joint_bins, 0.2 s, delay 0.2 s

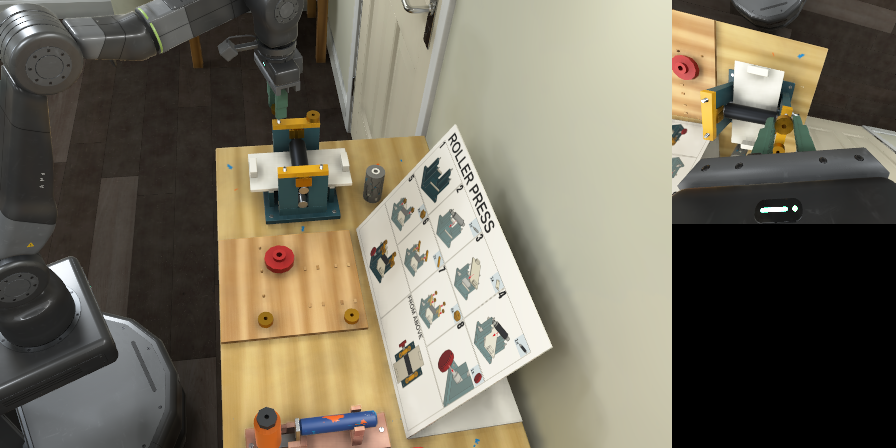R joints -5 32 50 0 98 -169, 612 -21 175, -1 0 -100, 11 99 0, 25. Torso joints 227. Base. Camera 198 -833 937, 37 52 -77, 85 -52 5

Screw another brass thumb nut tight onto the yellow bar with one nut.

128 128 129 128 128 128 0 128 128 128 128
